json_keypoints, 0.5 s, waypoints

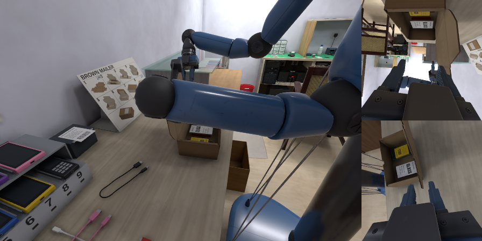R 535 -158 1015, -14 57 -81, 99 8 -11, 30. L 425 132 1038, 4 -86 -50, 99 -1 11, 68. Base. Camera 266 567 1266, 34 -79 -51, -93 -37 -3
{"right": {"points": [552.0, -225.7, 1112.3, 510.7, -159.8, 1017.5, 560.3, -155.9, 1011.8]}, "left": {"points": [419.8, 235.5, 1098.3, 468.9, 131.3, 1042.7, 381.2, 132.6, 1033.0]}, "base": [0.0, 0.0, 0.000]}

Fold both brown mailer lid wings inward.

{"right": {"points": [554.4, -211.8, 1092.7, 508.2, -149.8, 997.5, 557.5, -142.2, 991.8]}, "left": {"points": [471.8, 249.3, 1109.7, 529.8, 141.8, 1071.8, 442.9, 128.3, 1079.9]}, "base": [0.0, 0.2, 0.001]}
